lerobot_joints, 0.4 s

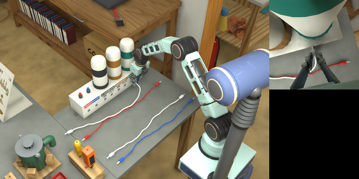R joints 17 52 6 80 -3 37 -11, 661 -131 57, 21 0 -98, 0 -100 0, 14. Torso joints 367. Base. Camera -287 819 1422, 49 -48 -73, -71 -71 0
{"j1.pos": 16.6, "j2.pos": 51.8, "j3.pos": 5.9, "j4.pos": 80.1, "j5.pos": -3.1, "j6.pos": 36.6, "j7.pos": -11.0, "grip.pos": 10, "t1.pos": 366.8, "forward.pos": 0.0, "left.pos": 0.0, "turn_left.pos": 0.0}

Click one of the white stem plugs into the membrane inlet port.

{"j1.pos": 16.4, "j2.pos": 54.0, "j3.pos": 6.2, "j4.pos": 75.8, "j5.pos": -2.9, "j6.pos": 37.4, "j7.pos": -11.1, "grip.pos": 0, "t1.pos": 366.8, "forward.pos": -0.1, "left.pos": 0.2, "turn_left.pos": 0.0}
